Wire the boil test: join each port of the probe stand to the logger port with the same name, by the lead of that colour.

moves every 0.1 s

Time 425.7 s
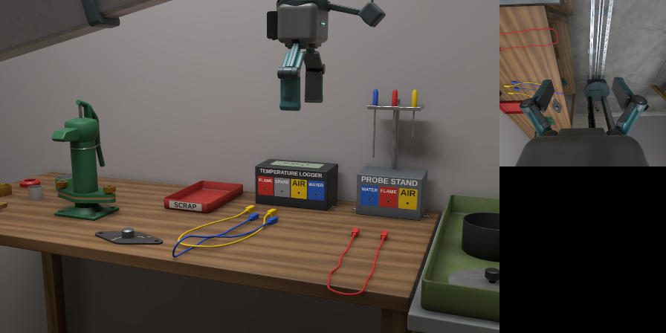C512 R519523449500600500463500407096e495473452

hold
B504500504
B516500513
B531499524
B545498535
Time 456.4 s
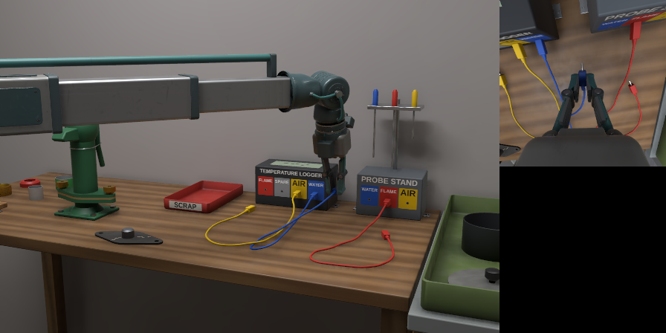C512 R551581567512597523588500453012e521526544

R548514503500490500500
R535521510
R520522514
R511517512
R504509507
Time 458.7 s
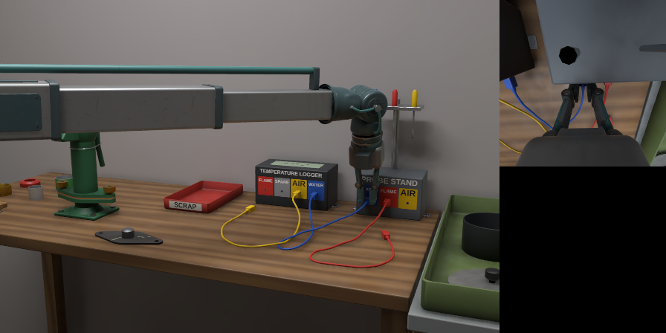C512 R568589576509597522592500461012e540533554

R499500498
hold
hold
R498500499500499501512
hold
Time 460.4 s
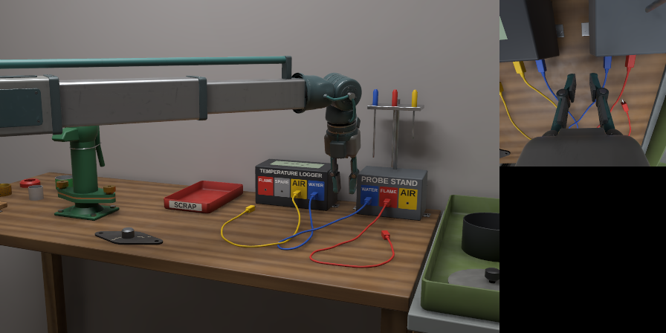C512 R552582576511597523591500459024e526527552

R432499510500503500500
R431500511500503500500
R431500511500504500500
R431500512500504500500
R432501511500504500500
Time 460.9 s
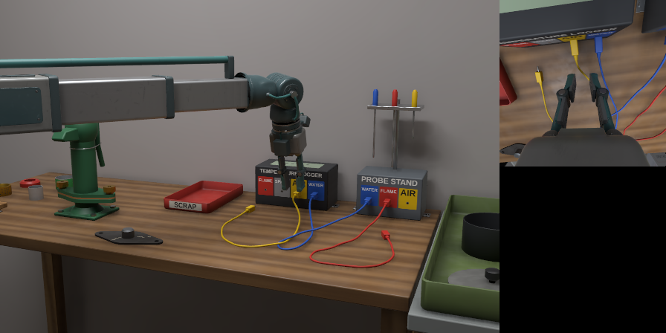C512 R522582581512597523589499455024e497527555

R433502511500503500500
R440504511500503501500
R449505511
R463506510500502500500
R475506508
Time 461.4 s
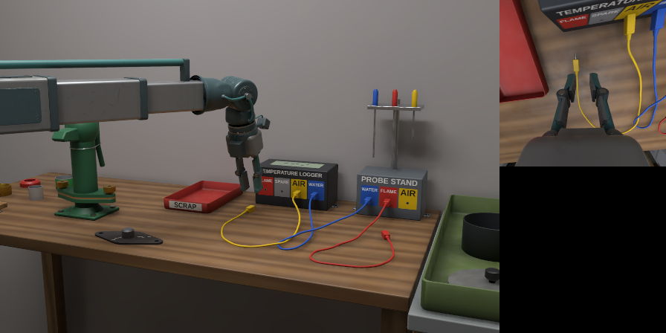C512 R500584586513597522587499451024e473528558

R486504504
hold
hold
hold
R502508505500500501500
R504517509
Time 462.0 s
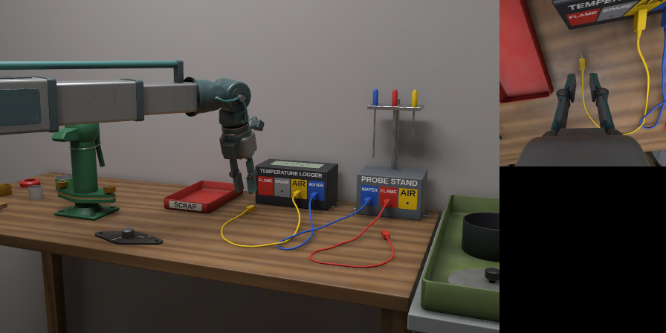C512 R497585586513597522587499451024e470529559

R506527512501500501500
R505531511
R503528507
R501521503
R501512501
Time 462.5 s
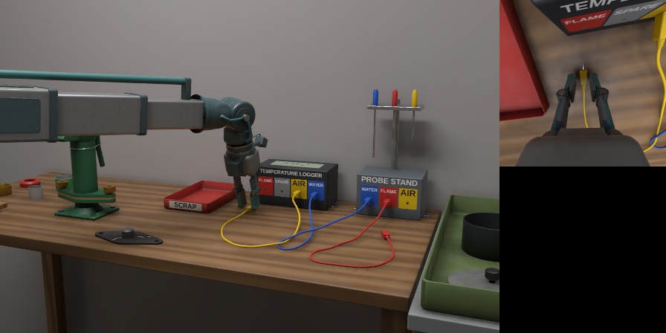C512 R499596590512597523587501451024e472539562

hold
hold
R500500500500500500476
hold
hold
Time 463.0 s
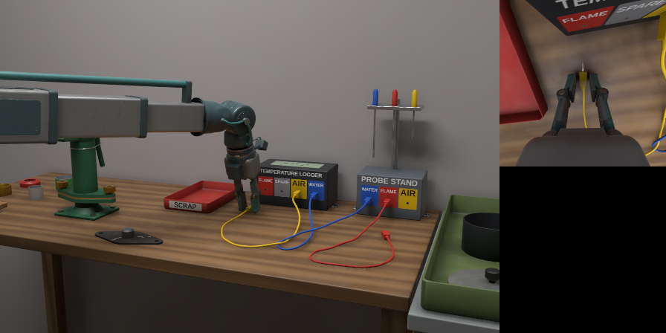C512 R499597590512596523587500451021e472540562

hold
hold
hold
hold
hold
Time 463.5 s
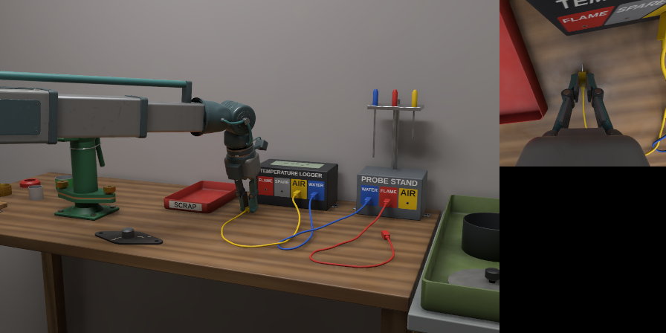C512 R499597591512597523587501451012e472540562

R500489500
R501477499
R507462497
R517455494500499500500
R535462488500498500500
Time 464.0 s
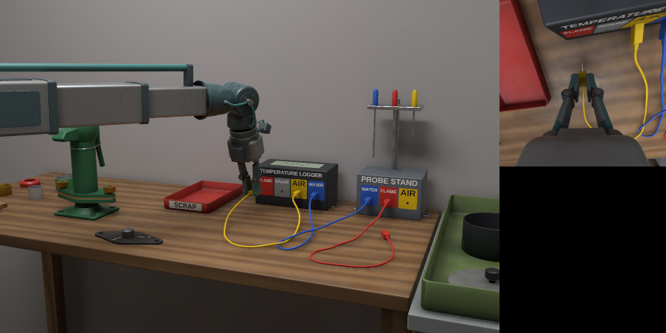C512 R503585589512596523587500451012e474531562

R550475483500497500500
R561489479
R564497478500497500500
R565500478
R565500477500497500500
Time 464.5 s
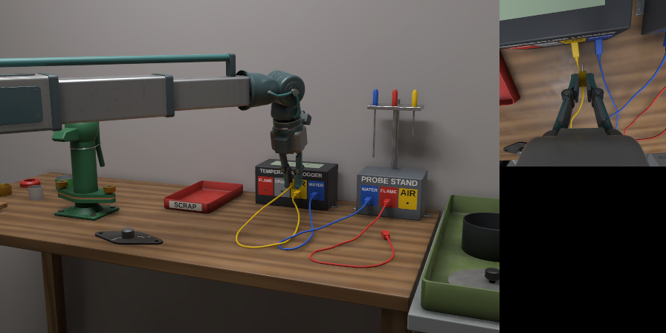C512 R528580580511597524589501455012e497526555

R565500477
R565500477500497500500
R565500477499497499500
R565500477499497499500
R565500478500497499500
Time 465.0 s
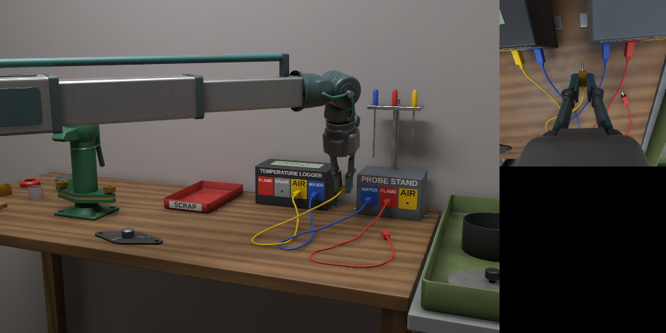C512 R556580570510597524591500459012e525526548

R566500478
R565501478500498500500
R562503480
R551512486
R538520494
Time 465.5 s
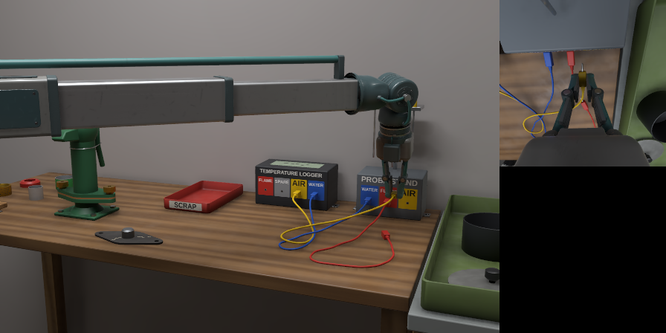C512 R582583562509597524592501461012e551527541

R523523500
R513520503
hold
R501506502
hold
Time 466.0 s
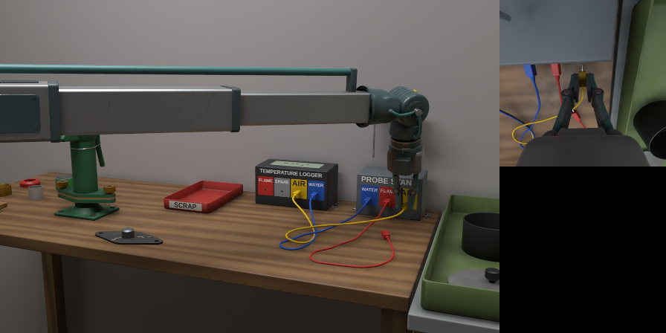C512 R586589563510597524592500461012e557533541

hold
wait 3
R501499502500499500500
R503499505500499499500
R504499509
R505500511
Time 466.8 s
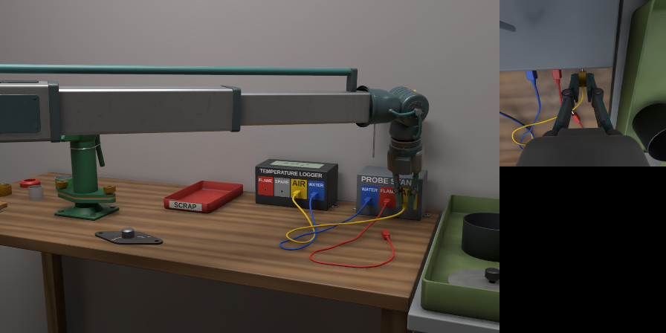C512 R587589565510597524592500462012e558533543

R506500513
R506500514501500500500
R507500516
R507500516
R505500511
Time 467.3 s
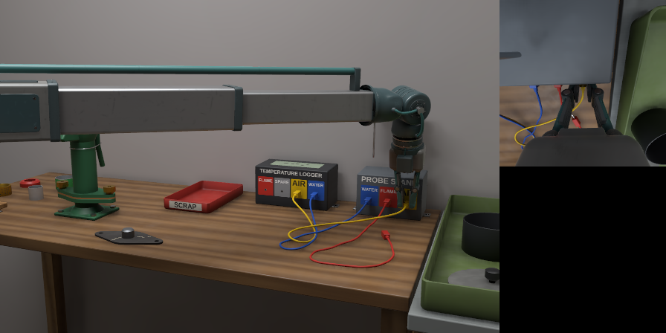C512 R589589568509597523592500462012e560533547

R503500505
R501500500
R500500497
R499500497
hold
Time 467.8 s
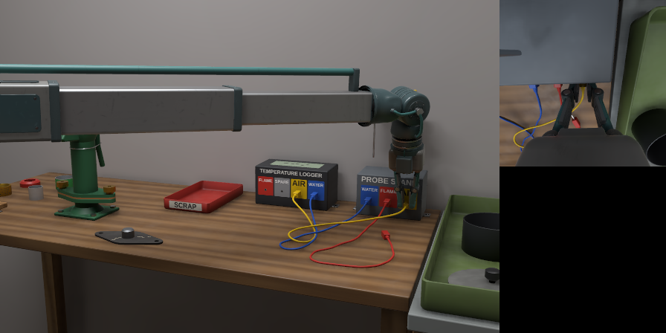C512 R589589568510596524592500462012e559533546

hold
R499499499500500500512
hold
hold
hold
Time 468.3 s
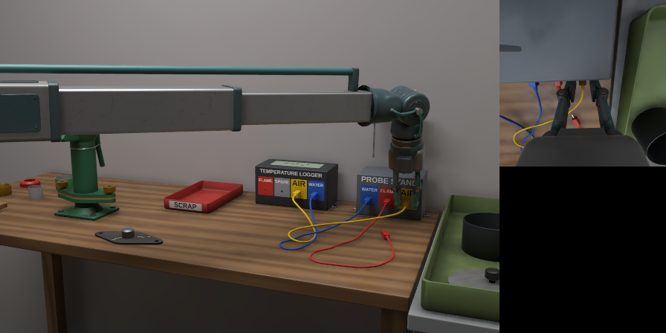C512 R588589568511596525592500461024e559533545

hold
hold
R497491494500499500500
R493483486500497500500
R485480471500492500500
R478483457499486501500
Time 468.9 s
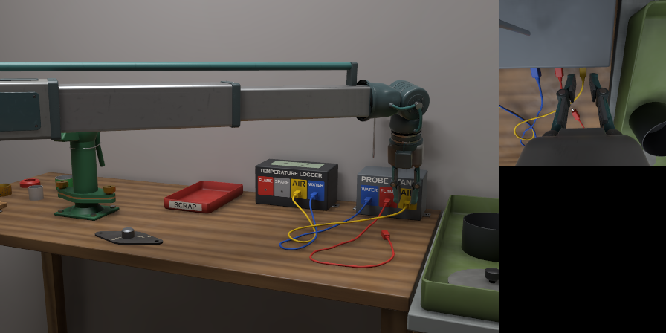C512 R586584564510596525594500465024e557529541

R473490446499481501500
R470496442500479501500
R471502446500481500500
R474505454500483500500
R480507466499487500500
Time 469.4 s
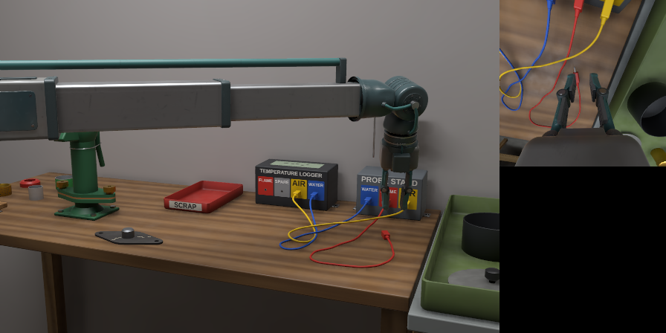C512 R575583541502597526600500491024e549528520

R486507478499491501500
R493504488
R497502495500498500500
hold
hold
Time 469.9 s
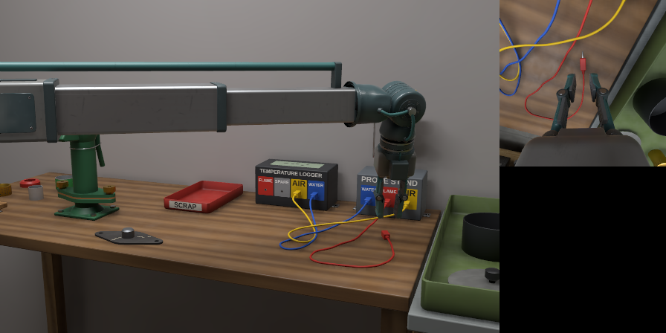C512 R571584535500597526600500500024e546529515

R500500500
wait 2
R500508505
R500517510
R500527512
R501531511
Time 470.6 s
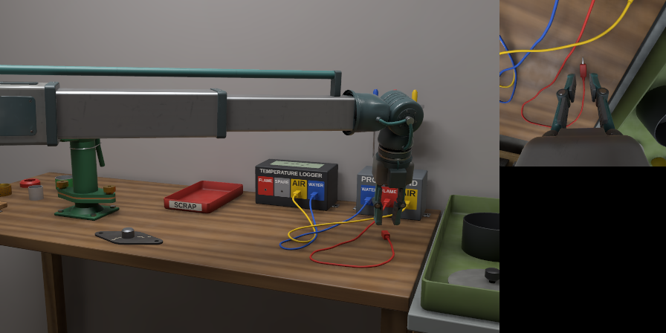C512 R571590538500597526600500500024e547533517

R500528507
R500520504
R500511501
hold
hold
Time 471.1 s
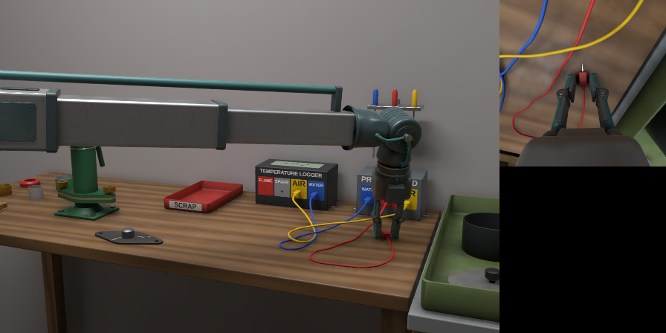C512 R571597539500597526600500500024e547540519

R500501500500500500476
hold
R500500500
hold
hold
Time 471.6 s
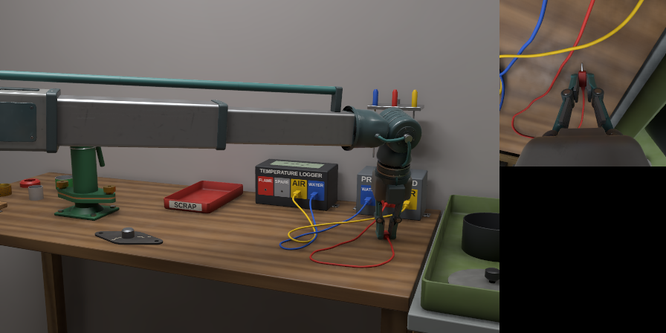C512 R571597539500597526600500500012e547541519

hold
hold
hold
R500491495
R500480490
R500465483
